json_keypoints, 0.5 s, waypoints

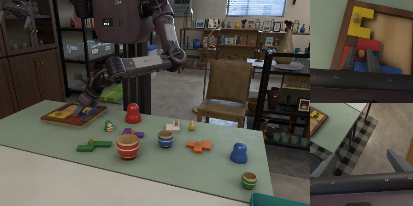R 302 -511 391, 64 22 -73, 54 -81 23, 110. L 487 5 41, 10 -63 -77, -99 -15 0, 24. Base. Camera 1236 663 446, -87 -34 -36, -37 93 0
{"right": {"points": [225.1, -537.6, 478.6, 267.5, -458.1, 376.0, 337.3, -563.8, 405.3]}, "left": {"points": [474.9, 80.0, 134.1, 465.1, 1.3, 41.4, 508.3, 7.9, 41.5]}, "base": [0.0, 0.0, 0.000]}

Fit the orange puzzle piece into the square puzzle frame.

{"right": {"points": [225.1, -537.5, 478.5, 267.5, -458.1, 375.9, 337.3, -563.8, 405.4]}, "left": {"points": [472.2, 104.2, 171.9, 465.5, 25.2, 79.2, 508.4, 33.6, 79.2]}, "base": [-0.1, -0.1, 0.000]}
